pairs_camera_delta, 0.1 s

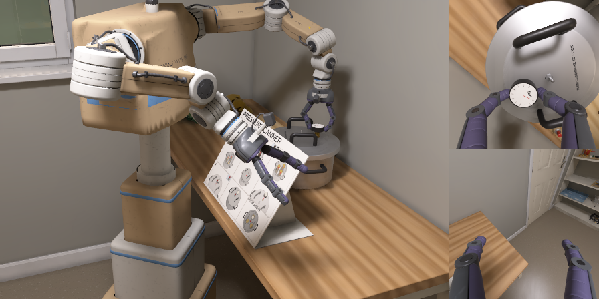R 144 69 1013, 75 66 -6, -40 38 -83, 126, tips 0 -75 146, 0 74 147. L 330 -80 1703, -1 91 40, -94 -15 30, 41, tips 0 28 145, 0 -29 146. Base. Camera 801, 1 -91 -40

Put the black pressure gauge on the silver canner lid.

R: position x=+0 y=+0 z=+0 thumb thumb_x=+0 thumb_y=+0 thumb_z=+0 index index_x=+0 index_y=+0 index_z=+0 | L: position x=+0 y=+4 z=+2 grip=-15 thumb thumb_x=+0 thumb_y=-17 thumb_z=-5 index index_x=+0 index_y=+24 index_z=-7 | base forward=+0 left=+0 turn_left=+0.0
